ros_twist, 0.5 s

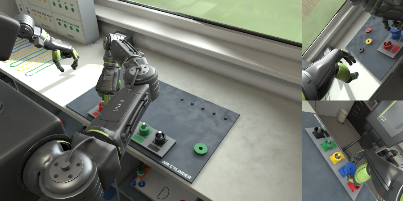R 409 66 91, 0 -1 -100, -91 -42 0, 38, tips 15 19 124, 24 72 125, 6 73 125, -10 42 56, -22 42 51. L 408 320 159, -1 0 -100, -94 34 1, 31, tips 15 -24 124, 24 -70 125, 6 -70 125, -10 -40 66, -21 -39 60. Base. Camera -62 -485 709, 59 48 -65, 61 -79 -2

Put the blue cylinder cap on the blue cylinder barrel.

right_twist: {linear: {x: 0.000, y: 0.001, z: -0.005}, angular: {x: 0.00, y: 0.00, z: 0.01}}
right_gripper: {position: 0.023}
right_thumb: {thumb_x: 0.000, thumb_y: 0.000, thumb_z: 0.000}
right_index: {index_x: 0.000, index_y: 0.000, index_z: 0.000}
right_middle: {middle_x: 0.000, middle_y: 0.000, middle_z: 0.000}
right_ring: {ring_x: 0.000, ring_y: 0.000, ring_z: 0.000}
right_little: {little_x: 0.000, little_y: 0.000, little_z: 0.000}
left_twist: {linear: {x: 0.000, y: 0.000, z: 0.000}, angular: {x: 0.00, y: 0.00, z: 0.00}}
left_gripper: {position: 0.031}
left_thumb: {thumb_x: 0.000, thumb_y: 0.000, thumb_z: 0.000}
left_index: {index_x: 0.000, index_y: 0.000, index_z: 0.000}
left_middle: {middle_x: 0.000, middle_y: 0.000, middle_z: 0.000}
left_ring: {ring_x: 0.000, ring_y: 0.000, ring_z: 0.000}
left_little: {little_x: 0.000, little_y: 0.000, little_z: 0.000}
cmd_vel: {linear: {x: 0.000, y: 0.000}, angular: {z: 0.000}}
